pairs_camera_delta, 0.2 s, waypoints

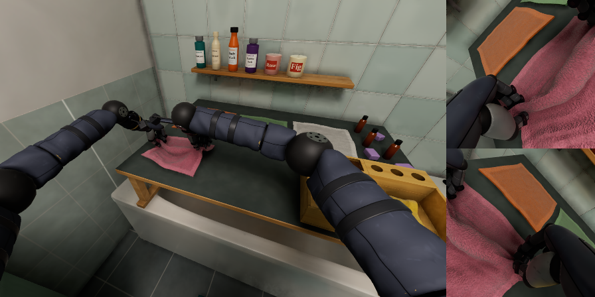R -98 -4 653, 1 77 64, 13 -64 76, 0, tips 16 46 121, 20 62 126, 5 59 125, -12 54 122, -28 55 109. L -274 -17 723, 0 77 63, -53 54 -66, 0, tips 17 -46 120, 22 -63 125, 4 -60 124, -12 -56 122, -27 -59 109. Base. Head -3 39. Camera 464, 0 -78 -63

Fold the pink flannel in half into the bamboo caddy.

R: position x=+0 y=-9 z=-6 rotation rx=+0.0 ry=-0.3 rz=+0.4 thumb thumb_x=+3 thumb_y=+21 thumb_z=-11 index index_x=+0 index_y=-20 index_z=-8 middle middle_x=+0 middle_y=-8 middle_z=-4 ring ring_x=+0 ring_y=+0 ring_z=+0 little little_x=+0 little_y=+1 little_z=+0 | L: position x=+0 y=-9 z=-9 rotation rx=-0.1 ry=+0.1 rz=+0.0 grip=-1 thumb thumb_x=+2 thumb_y=-19 thumb_z=-10 index index_x=-1 index_y=+17 index_z=-6 middle middle_x=+0 middle_y=+7 middle_z=-3 ring ring_x=+0 ring_y=-1 ring_z=+0 little little_x=+0 little_y=+1 little_z=+0 | base forward=+0 left=+0 turn_left=+0.0 | head pan=+0.1 tilt=+0.0
